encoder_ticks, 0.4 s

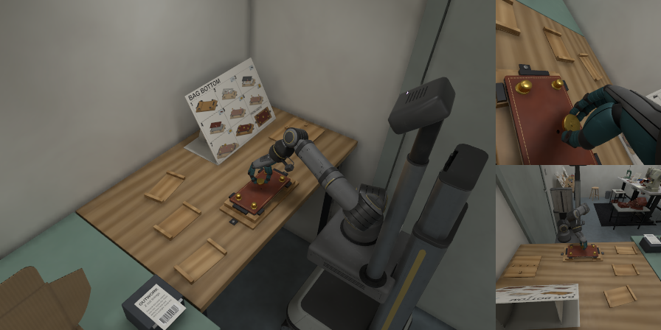R joints 72 -59 58 118 77 77 -52, 395 188 83, 0 0 -100, 87 49 0, 24, tips 12 20 105, 20 57 106, 6 57 105. Torso joints 345. Base. Camera -179 1008 1006, 46 -60 -65, -79 -62 1
2863,1372,2706,3386,2922,2920,1452,24,12,20,105,20,57,106,6,57,105,345,0,0,2048

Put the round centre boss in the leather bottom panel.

2856,1369,2717,3406,2931,2904,1442,10,13,28,103,19,53,105,6,54,104,345,0,0,2048
